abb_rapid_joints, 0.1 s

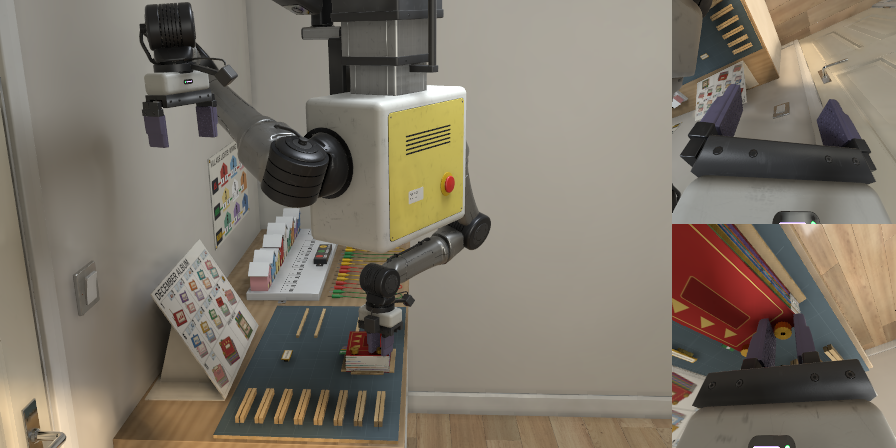R joints 10 45 -82 127 16 -84 -10, 147 -159 72, 1 0 -100, -100 -5 -1, 26. L joints 113 -12 46 137 36 101 40, 140 391 671, -3 -1 -100, -1 100 -1, 94. Torso joints 652. Base. Camera -829 1178 855, 61 -74 -27, -78 -63 -3
T_ROB_R: MoveAbsJ [10.4,44.8,-82.1,127.3,15.7,-83.8,-10.5], vmax, fine, tool0;
T_ROB_R: g_MoveTo 25.7;
T_ROB_L: MoveAbsJ [112.9,-12.3,45.6,137.2,36.0,100.7,40.2], vmax, fine, tool0;
T_ROB_L: g_MoveTo 94.0;
Set_torso [652.4];
Set_base [0.0,0.0,0.0];

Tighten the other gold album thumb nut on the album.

T_ROB_R: MoveAbsJ [18.7,45.1,-91.7,127.2,17.6,-81.6,-35.2], vmax, fine, tool0;
T_ROB_L: MoveAbsJ [112.9,-12.3,45.7,137.2,36.0,100.7,40.2], vmax, fine, tool0;
